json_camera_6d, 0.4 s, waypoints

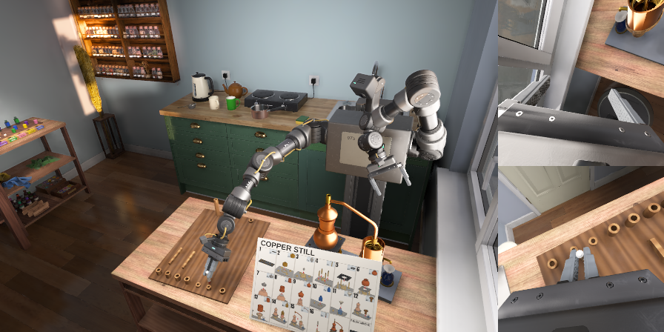R -163 429 1299, -34 94 -3, -78 -27 56, 12. L 581 87 1314, 45 89 1, -74 37 56, 110. Base. Camera 1079, -7 -86 -51
{"right": {"position": [-0.163, 0.429, 1.299], "rotation": [-0.521, -0.216, -0.826, -0.782, -0.269, 0.563], "gripper": 0.012}, "left": {"position": [0.581, 0.087, 1.314], "rotation": [-0.493, 0.258, -0.831, -0.744, 0.371, 0.556], "gripper": 0.110}, "base": [0.000, 0.000, 0.000]}

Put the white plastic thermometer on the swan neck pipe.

{"right": {"position": [-0.161, 0.411, 1.289], "rotation": [-0.520, -0.215, -0.826, -0.782, -0.269, 0.563], "gripper": 0.009}, "left": {"position": [0.580, 0.087, 1.314], "rotation": [-0.493, 0.259, -0.831, -0.743, 0.371, 0.557], "gripper": 0.110}, "base": [0.000, 0.000, 0.000]}
